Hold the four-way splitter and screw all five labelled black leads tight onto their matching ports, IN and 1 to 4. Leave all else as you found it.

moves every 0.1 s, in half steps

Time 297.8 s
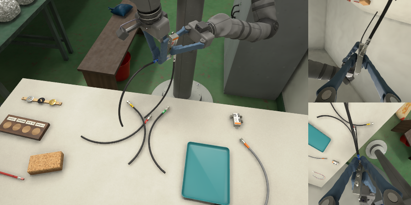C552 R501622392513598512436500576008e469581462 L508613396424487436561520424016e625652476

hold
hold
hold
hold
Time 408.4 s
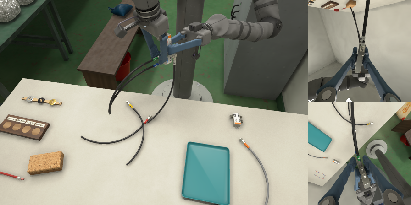C552 R501620392514598511435500576022e470579461 L506615396424488437565487425016e626650474

L510500489589514575500
L506502492562508554500
L505500496
hold
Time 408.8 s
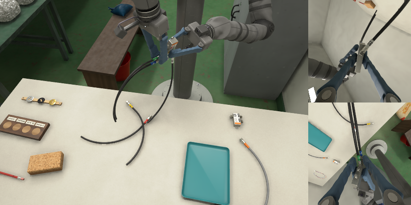C552 R501620392514598511435500576022e470579461 L507615395424487436556537426016e621655479

hold
hold
hold
L500498500500502500500
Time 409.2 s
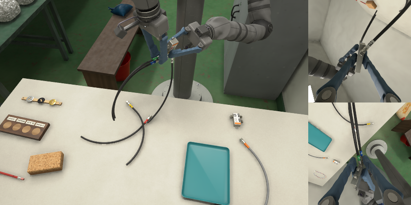C552 R501620392514598511436500576022e470579461 L507615395425487436556539427016e621655480

R500500500499500502478
hold
hold
hold
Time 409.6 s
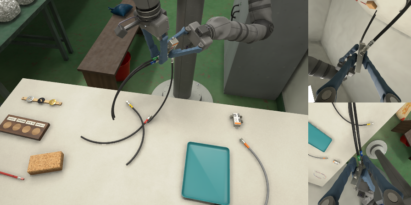C552 R501620392513598511435500576022e470579461 L507615395424487436555539426016e621655479

hold
hold
hold
hold
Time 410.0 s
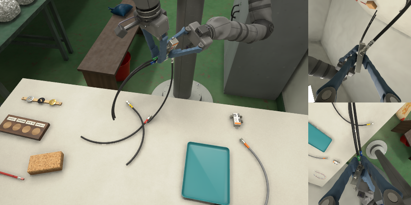C552 R501620392513598511435500576011e470579461 L507615395424487436555539426016e621655479

hold
L498500504489498490500
L497498505472496476500
L497498505465496471500
hold
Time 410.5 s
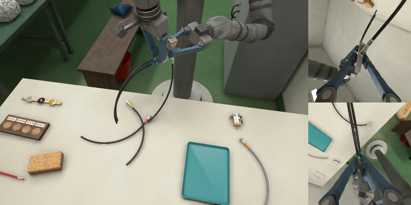C552 R501620392513598511435500576011e470579462 L507615395424488436559527424016e622654478

L499498502
hold
hold
hold
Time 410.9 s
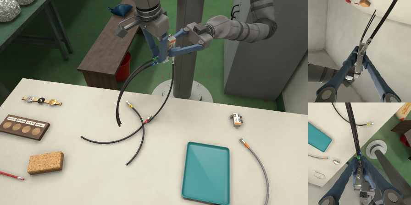C552 R501620392513598511436500576010e470578461 L507615396424488437561519423016e624653477

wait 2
L499498502486498488500
L497498505472496476500
L495498506457494466500
L495498506452492462500
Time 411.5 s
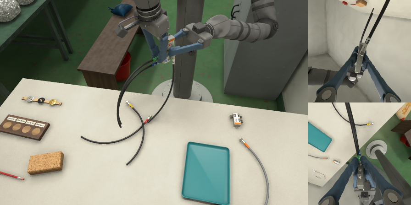C552 R501620392513598511436500576010e470578461 L507615396424488437563505423016e625651476

L495500506449492460500
L496500507450492461500e521474477
L497500505464496470500e519478481
L499500502478498482500e514482487
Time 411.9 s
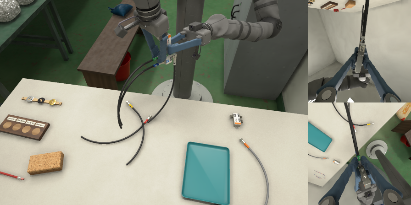C552 R501620392514598511435501576010e469579462 L506615397424487437564474428016e627648473

hold
R500500500502500501500
hold
hold
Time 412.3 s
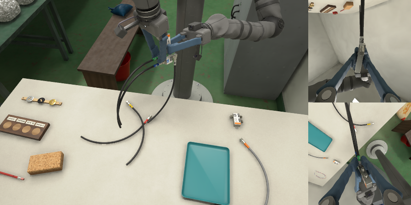C552 R501620391514598511435501576010e469579462 L506615397423488437563469429016e628647472

hold
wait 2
L499500502484496487500
L498502504472494476500
L497502505460494468500
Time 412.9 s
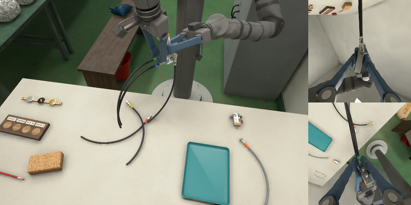C552 R501620391514598511435501576010e470579461 L505615397423488437563463431016e628647472

L497502505458494465500
L498502504466494474500
hold
L500496500490498493500
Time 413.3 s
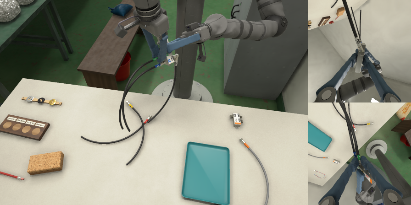C552 R501619391514598512435500576008e470578461 L505616398423488437557442442016e630645470

hold
hold
hold
hold
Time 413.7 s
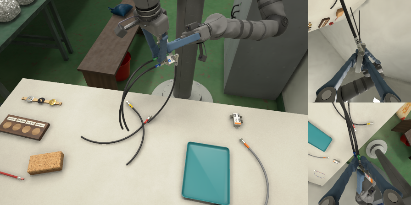C552 R501619391514598512436500576008e471578461 L505616398423488437556441442016e630644469

hold
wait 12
R500500500500500500500
hold
hold
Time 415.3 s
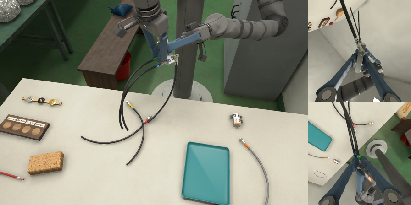C552 R501619391514598512436500577008e471578461 L505615398423488437556440442016e630644469

hold
hold
R500500500
hold
hold
hold
R500500500
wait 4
R500500500500500500514
hold
hold
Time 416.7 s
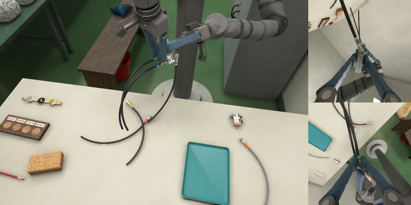C552 R501619391514598512436500577008e471577461 L505615398423488437556441443016e630644469

hold
hold
hold
hold
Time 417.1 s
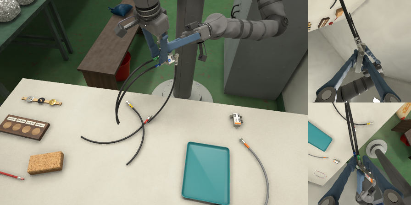C552 R501619391514598512436500577022e471577461 L505615398423488437556441443016e630644469

hold
R500502500 L501498498515502515500
R499508502499500502500 L505496496543506538500
R499510502 L508496493571510559500
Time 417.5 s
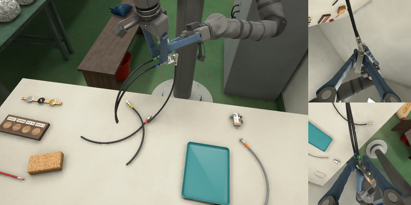C552 R501619391514598511436500577022e471578461 L505615397423488437560453436016e629645470

R499508502501500503500 L510496489589514575500
L511496488597514582500
R500502500 L512498486598514584500
L510500489585512571500
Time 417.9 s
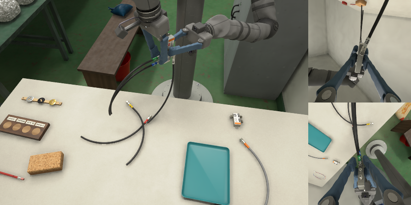C552 R501620392513598512436499577022e471578461 L507615396424488437562516423016e625652476

L506502492557508547500
hold
hold
hold
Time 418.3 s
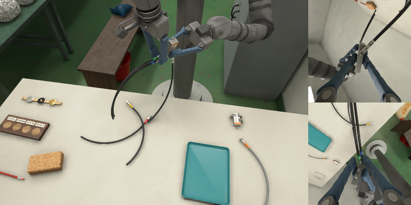C552 R501620391513598512436499577022e471578461 L507615395424488436555539426016e622655479

hold
hold
hold
R500500500500500500478
hold
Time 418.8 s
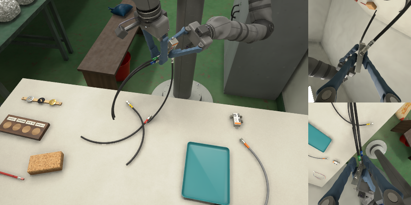C552 R501620391513598512436499577022e471578461 L507615395424488436555539426016e622655479

hold
hold
hold
hold
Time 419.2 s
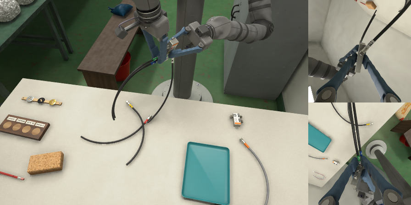C552 R501620392513598512436499577011e471578461 L507615395424488436556539427016e621655479

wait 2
L499498502498502499500
L498498504483498489500
L497498505467496476500
L495498506467496476500
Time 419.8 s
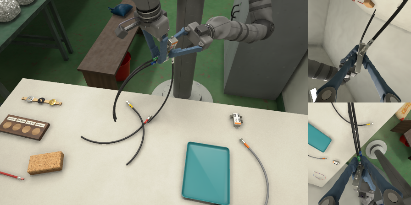C552 R501620392513598512436499577011e471578461 L507615395424487436559528424016e622654478

L497500505478496482500
hold
L499500502
hold
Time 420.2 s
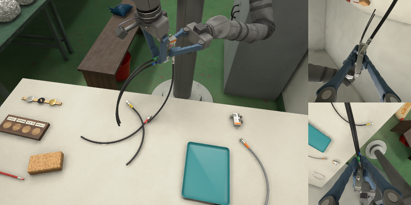C552 R501621392513598512436499576010e471578461 L507614395424487436562519424016e623654478

L497502501500502500500
hold
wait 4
R502496501498500499500 L498500504486498488500
L497500505472496476500
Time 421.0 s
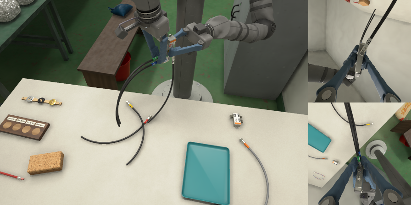C552 R501620392513598512436499577010e471578461 L507614396424487436562515423016e623654478

L495500506459494465500
R501498498 L495502506453492460500
L495502506450492456500
L495502506451492459500e522472475
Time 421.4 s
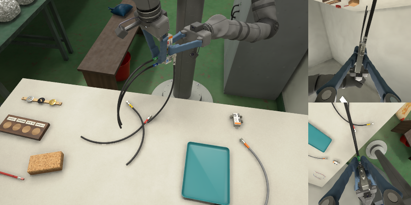C552 R501620391513599511436500576010e470579461 L506615397424487436565484426016e625651476

L495502504464496470500e520476479
L499500502478498482500e514482487
hold
L500500500
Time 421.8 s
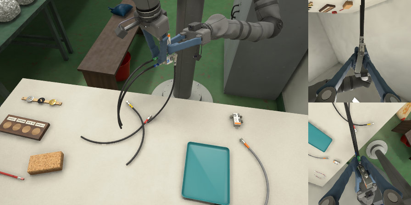C552 R501620391514598511436501576010e470579461 L506615397424487437564469429016e627648473

R499500502
L500500500
hold
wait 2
L499500502484496487500
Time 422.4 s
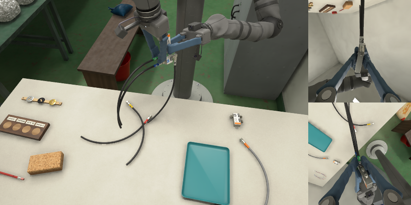C552 R501620391513598511436500577010e470579462 L506615397424487437564469429016e627648473

L498502504472494476500
L496502503461492466500
L496502503458492465500
L496502503465494471500
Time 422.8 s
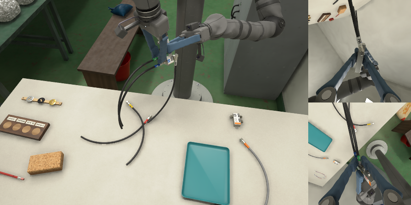C552 R501620391514598511436501576011e470579462 L505615398424487437559447439016e628646471

L499500502
hold
hold
hold
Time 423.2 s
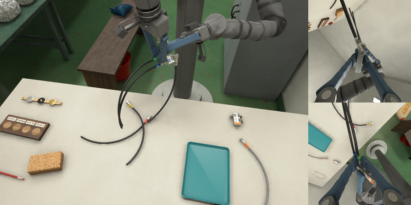C552 R501620391513598511436500577011e470579461 L505616398424488437557440443016e629645470

hold
hold
R499502502502500501511
hold
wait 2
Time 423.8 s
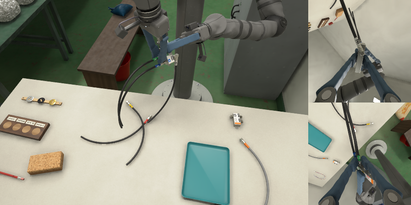C552 R501620392513598512436499577013e471578461 L505616398424488437557440443016e629645470

R500502500
hold
hold
hold
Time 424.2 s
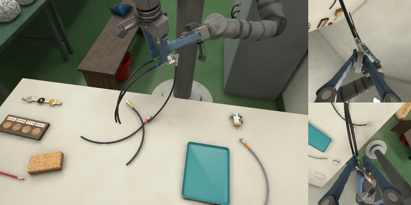C552 R501620392513598512436499577022e471578461 L505616398424488436557440444016e629645470

R500500500 L501496498509502509500
R500500500498500499500 L505494496534506531500
L506494492562510554500
L509496491584514573500
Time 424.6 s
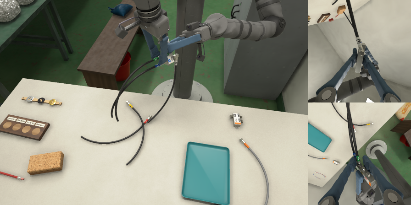C552 R501620392513598511436500577022e470579461 L505615397424487436561455435016e628647472

L510498489596516581500
L512500486598516584500
L511500488590514578500
L507500490565510556500
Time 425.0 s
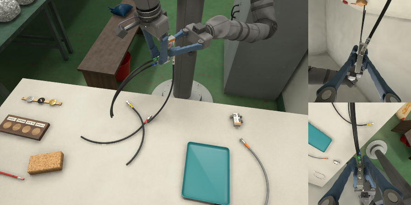C552 R501620392513598511436500577022e470579461 L507615395424487436561518423016e623653477

L505500496
hold
hold
hold
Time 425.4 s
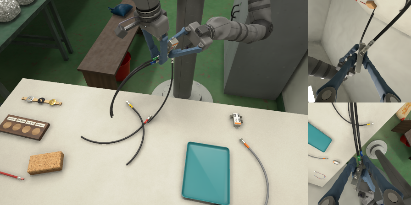C552 R501620392513598511436500577022e470579461 L507615395424487436556539426016e621655479

hold
hold
hold
R499500502500500500478
hold
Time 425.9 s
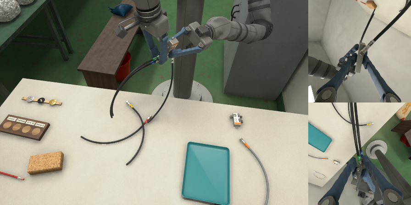C552 R501620392513598511436500577022e470579461 L507615395424487436555539426016e621655479

hold
R500500500
hold
hold
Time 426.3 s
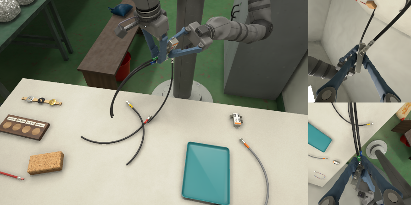C552 R501620392513598511436500577011e470579462 L507615395424487436556539426016e621655479

hold
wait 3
L499500502494500495500
L496500503480498483500
L495498504465494471500
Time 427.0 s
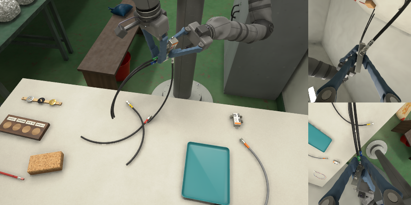C552 R501620392513599511436500577011e469579462 L507615395424487436557533425016e621655479

L495498506455492461500e520478479
L495500506451492459500
L495500506450492458500
L495502504459494465500
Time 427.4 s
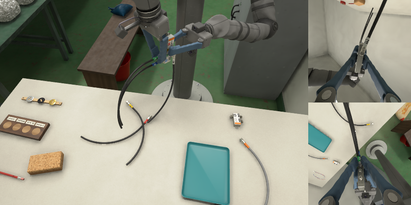C552 R501620392513599511436500577010e470579461 L506614396424487436564500423016e624652476

L496502503472496476500
hold
hold
hold
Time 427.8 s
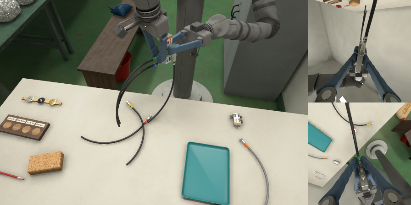C552 R501620392513599511436500577010e469579462 L506614396424487437565489425016e626650475

hold
hold
hold
L497500501487498486500
L496502503471494474500
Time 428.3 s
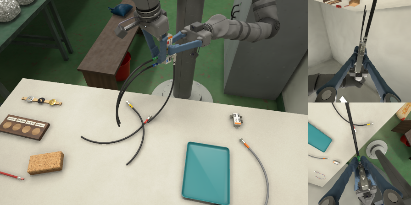C552 R501620392513599511436500577010e469579462 L506614397424487437565488425016e626650475

L495502504458492465500
L495502504454492463500
L496502503464494470500
hold
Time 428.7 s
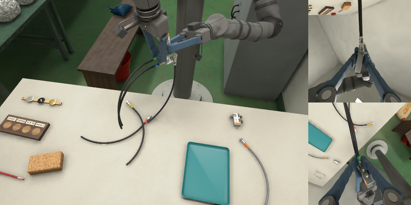C552 R501620391514599510436501577010e469579462 L505615397424487437563462432016e627648473

hold
hold
hold
hold
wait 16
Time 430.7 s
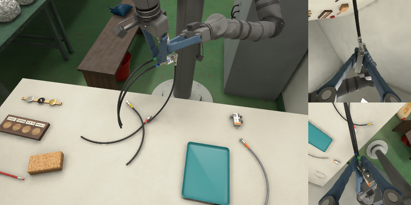C552 R501620391514598510436501577011e469579462 L505615397424487437562457434016e628647472

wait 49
R499500502502500501513
hold
hold
hold
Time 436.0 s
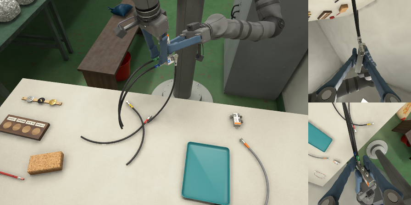C552 R501620392514598511436501577024e469579462 L505615397424488436562456435016e628647472

hold
hold
hold
hold
R498486499
